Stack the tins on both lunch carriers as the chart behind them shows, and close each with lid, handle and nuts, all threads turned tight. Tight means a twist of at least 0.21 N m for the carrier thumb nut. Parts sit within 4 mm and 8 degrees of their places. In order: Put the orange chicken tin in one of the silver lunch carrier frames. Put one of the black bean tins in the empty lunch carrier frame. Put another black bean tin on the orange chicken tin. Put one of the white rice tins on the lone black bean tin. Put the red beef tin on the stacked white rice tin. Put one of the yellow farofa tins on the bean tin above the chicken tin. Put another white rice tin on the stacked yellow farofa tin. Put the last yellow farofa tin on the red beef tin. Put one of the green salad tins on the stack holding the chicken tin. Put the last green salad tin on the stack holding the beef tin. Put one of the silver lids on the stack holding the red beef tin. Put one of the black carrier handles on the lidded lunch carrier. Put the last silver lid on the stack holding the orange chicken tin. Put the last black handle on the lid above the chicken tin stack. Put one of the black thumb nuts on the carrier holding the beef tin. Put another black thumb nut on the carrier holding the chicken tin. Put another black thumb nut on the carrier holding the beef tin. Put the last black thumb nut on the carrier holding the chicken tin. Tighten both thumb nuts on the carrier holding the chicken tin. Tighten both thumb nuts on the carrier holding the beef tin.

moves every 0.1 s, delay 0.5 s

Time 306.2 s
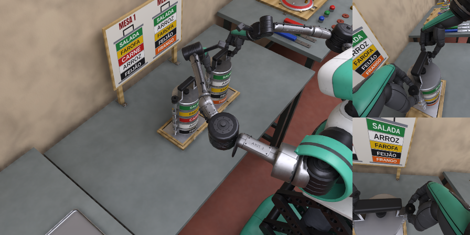C550 R565740543468594487463501593008t506531622i516563625m507545562r490543556l478542551e674714532 L541740516534594501504500400010t516471624i515437625m507455563r490457556l478459551e545711412

R499499501500479501500 L500499499500498500500t500501500i500499500
R499499501500486501500 L500499499500487500500t500501499i500499499
R499499500500494501500t518540479i508465482 L499499498499474500500t500502499i500498499e488491475
L500499496499464500500t500506500i500494500m500501504r500502504l500501502
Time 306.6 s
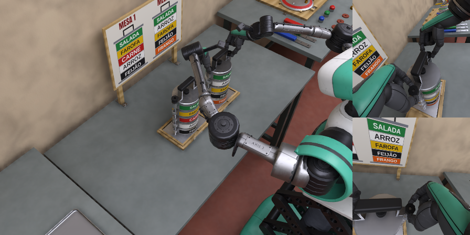C550 R565740543469594486460500592008t506531622i516563625m507545562r490543556l478542551e675714532 L541740516534594501503500400011t516472624i515437625m507455563r490457556l478459551e545711412

L500499496500461500500t499505500m500502507r500501504l500502505
L501501497500460500500t499502500m500502507r500502507
L501500498500460500500m499500506
L502500498500460500500m499500505r500501505l501500502
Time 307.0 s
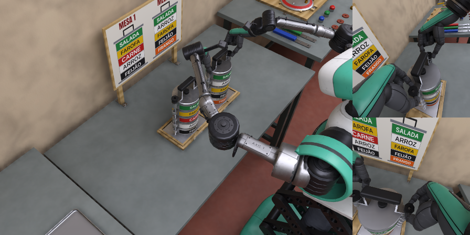C550 R565740543474594478436500577009t513530624i515563625m507545562r490543556l478542551e678715532 L541740516534594503509500400015t516474624i515435626m507455563r490457556l478459551e544710410

L502500498500464500500t500499501m500500502r500500502e507484511
L501500499500477500500m500500502r500500502l500500502
R498498499 Ll500500502
hold
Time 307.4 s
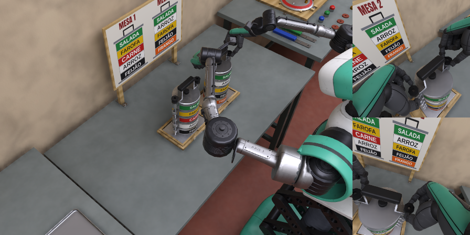C550 R565740543473594478435500576009t514530624i515564625m507545562r490543556l478542551e678715532 L541740515528594519557500418021t515479624i515429626m507457569r490459561l478461555e541704401

hold
hold
hold
hold
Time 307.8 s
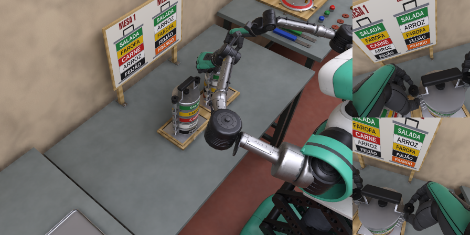C550 R565740543473594478435500576009t514530624i515564625m507545562r490543556l478542551e678715532 L542740515516594530588501452021t515478625i515429626m506457573r490460565l479461558e542698404

L499501500
hold
L499501499
hold
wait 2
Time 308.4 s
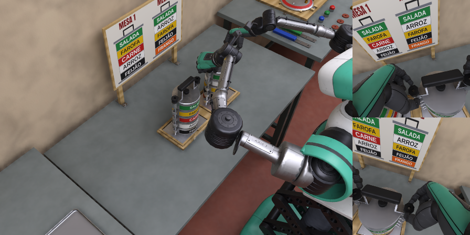C550 R565740543473594478435500576009t514530624i515563625m507545562r490543556l478542551e678715532 L541739515516594530588500453020t515478625i515429626m506457574r490460566l478461559e543698404

L499500500500500499500t500494500i500506500
L499500501
Lt500494500i500506500
L500499500t500499500i500506500
Li500506500
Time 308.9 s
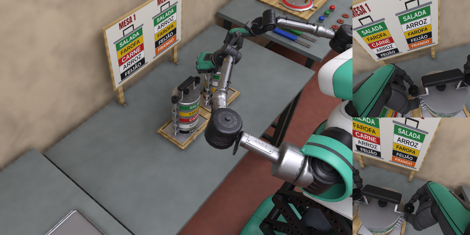C550 R565740543473594478435500576009t514530624i515563625m507545562r490543556l478542551e678715532 L541740515516594530588500453020t515478625i515429626m506457574r490460566l478461559e543698404

Lt501490498i501508498
Lt503474491i504522491m500500498r500500498l501500498
Lt504467487i505528487m500500497r500500497
Lm500500497r500500497l501500497
